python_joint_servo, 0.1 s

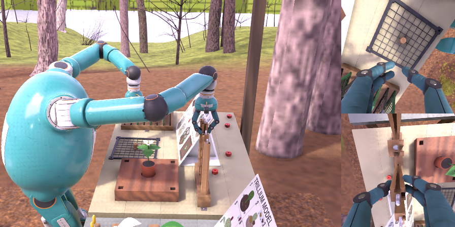R joints 101 62 -71 74 -82 99 54, 559 -276 263, 0 -1 -100, -94 34 0, 18, tips 0 -18 145, 12 17 146, -12 17 146. L joints 95 70 -80 125 -85 79 -99, 377 178 144, -1 -1 -100, -100 -10 1, 15, tips 0 17 146, 12 -15 147, -12 -15 147. Torso joints 469. Base. Camera -59 -1603 974, 31 86 -40, 95 -33 2
right.servo_j([1.763, 1.086, -1.234, 1.290, -1.423, 1.733, 0.950])
right.gripper.move(0.018)
right.move_thumb(0.000, -0.018, 0.145)
right.move_index(0.012, 0.017, 0.146)
right.move_middle(-0.012, 0.017, 0.146)
left.servo_j([1.665, 1.221, -1.403, 2.177, -1.489, 1.380, -1.736])
left.gripper.move(0.015)
left.move_thumb(0.000, 0.017, 0.146)
left.move_index(0.012, -0.015, 0.147)
left.move_middle(-0.012, -0.015, 0.147)
torso.move(0.469)
base.move(0.000, 0.000, 0.000)

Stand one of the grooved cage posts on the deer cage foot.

right.servo_j([1.811, 1.077, -1.224, 1.252, -1.410, 1.787, 0.939])
right.gripper.move(0.003)
right.move_thumb(0.000, 0.005, 0.134)
right.move_index(0.012, -0.001, 0.139)
right.move_middle(-0.012, -0.001, 0.139)
left.servo_j([1.664, 1.221, -1.403, 2.176, -1.489, 1.380, -1.737])
left.move_index(0.012, -0.016, 0.147)
left.move_middle(-0.012, -0.016, 0.147)
